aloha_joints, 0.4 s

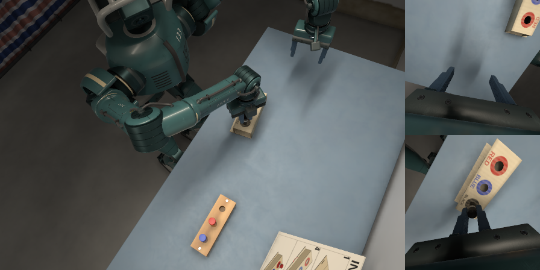R joints 121 10 -112 98 119 -72 109, 402 12 78, 0 0 -100, 53 85 0, 19. L joints 125 53 -114 96 -69 92 -39, 464 289 141, 0 -1 -100, -98 -20 0, 81. Torso joints 244. Base. Camera 638 -380 907, -35 28 -89, 80 59 -12
[2.188, 0.920, -1.998, 1.676, -1.203, 1.608, -0.685, 0.74, 2.105, 0.179, -1.957, 1.707, 2.079, -1.255, 1.906, 0.17, 0.244, 0.000, 0.000, 0.000]

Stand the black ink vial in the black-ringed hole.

[2.188, 0.920, -1.998, 1.676, -1.203, 1.609, -0.685, 0.74, 2.089, 0.176, -1.967, 1.713, 2.062, -1.239, 1.914, 0.39, 0.244, 0.000, 0.000, 0.000]
